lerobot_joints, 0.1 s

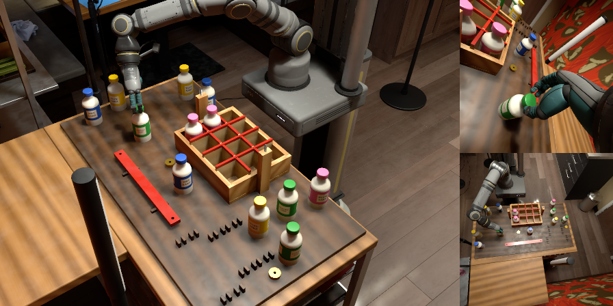R joints -4 44 -37 73 64 78 -104, 564 -62 136, 0 0 -100, 49 87 0, 30, tips 13 18 104, 20 60 105, 6 60 106. Torso joints 523. Base. Camera 992 979 977, -43 -59 -68, -81 58 0
{"j1.pos": -3.7, "j2.pos": 43.8, "j3.pos": -36.5, "j4.pos": 72.9, "j5.pos": 63.7, "j6.pos": 77.5, "j7.pos": -104.3, "grip.pos": 37, "thumb_x.pos": 12.8, "thumb_y.pos": 17.7, "thumb_z.pos": 104.2, "index_x.pos": 20.1, "index_y.pos": 60.2, "index_z.pos": 105.2, "middle_x.pos": 5.6, "middle_y.pos": 60.3, "middle_z.pos": 105.6, "t1.pos": 523.3, "forward.pos": 0.0, "left.pos": 0.0, "turn_left.pos": 0.0}

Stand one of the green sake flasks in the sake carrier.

{"j1.pos": -3.4, "j2.pos": 44.5, "j3.pos": -36.1, "j4.pos": 73.5, "j5.pos": 64.1, "j6.pos": 76.6, "j7.pos": -105.4, "grip.pos": 27, "thumb_x.pos": 12.8, "thumb_y.pos": 21.6, "thumb_z.pos": 104.2, "index_x.pos": 20.1, "index_y.pos": 55.4, "index_z.pos": 105.2, "middle_x.pos": 5.6, "middle_y.pos": 54.5, "middle_z.pos": 105.6, "t1.pos": 523.3, "forward.pos": 0.0, "left.pos": 0.1, "turn_left.pos": 0.0}
